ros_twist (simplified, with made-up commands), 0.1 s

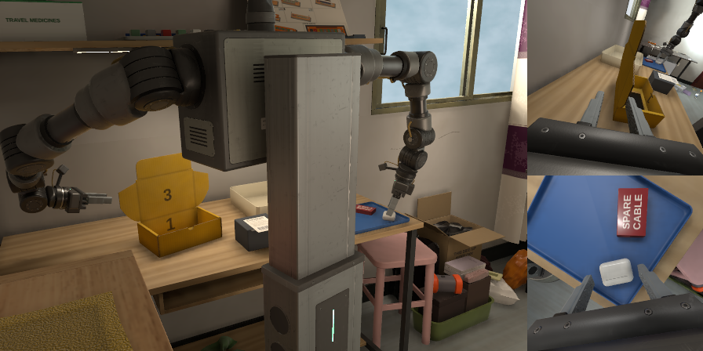R 136 -654 46, 27 16 -95, 52 -85 0, 75. L 601 214 171, -1 -97 -25, -100 0 2, 38. Base. Camera -725 619 593, 75 -60 -27, -63 -78 -3

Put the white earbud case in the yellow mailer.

right_twist: {linear: {x: 0.000, y: 0.001, z: -0.042}, angular: {x: 0.00, y: 0.00, z: 0.00}}
right_gripper: {position: 0.075}
left_twist: {linear: {x: 0.000, y: 0.000, z: 0.000}, angular: {x: 0.00, y: 0.00, z: 0.00}}
left_gripper: {position: 0.038}
cmd_vel: {linear: {x: 0.000, y: 0.000}, angular: {z: 0.00}}
